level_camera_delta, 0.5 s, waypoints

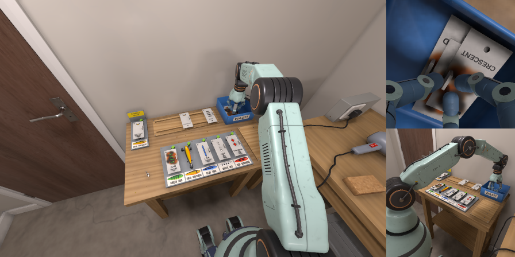R 247 594 646, 2 100 0, -97 2 -24, 14, tips 0 -18 146, 12 7 146, -11 7 146. Base. Head -16 50. Camera 621, 0 77 64, 100 0 0

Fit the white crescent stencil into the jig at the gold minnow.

R455420491500500500505t500501500i503501500m497502501 B500500500 E499499
